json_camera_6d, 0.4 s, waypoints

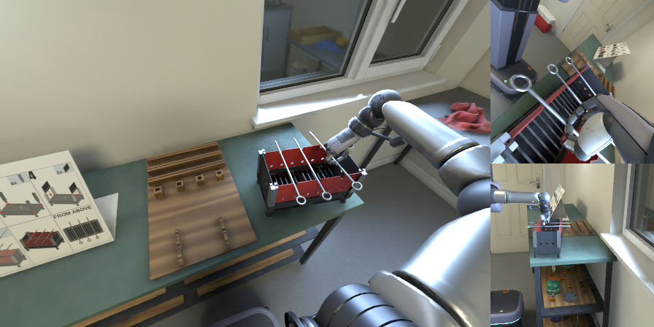R 281 -2 605, 14 64 76, -97 24 -2, 0, tips 14 30 90, 16 44 92, 6 37 53, -9 36 47. Base. Head -18 48. Camera 620, 0 -67 -74
{"arm": {"position": [0.281, -0.002, 0.605], "rotation": [0.198, 0.730, -0.654, -0.970, 0.244, -0.021], "gripper": 0.000, "thumb": [0.014, 0.030, 0.090], "index": [0.016, 0.044, 0.092], "middle": [0.006, 0.037, 0.053], "ring": [-0.009, 0.036, 0.047]}, "base": [0.000, 0.000, 0.000], "head": [-0.315, 0.838]}

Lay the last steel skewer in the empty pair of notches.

{"arm": {"position": [0.282, 0.009, 0.617], "rotation": [0.074, 0.755, -0.651, -0.991, 0.131, 0.039], "gripper": 0.000, "thumb": [0.015, 0.037, 0.087], "index": [0.017, 0.039, 0.088], "middle": [0.006, 0.037, 0.053], "ring": [-0.009, 0.036, 0.047]}, "base": [0.000, 0.000, 0.000], "head": [-0.315, 0.838]}
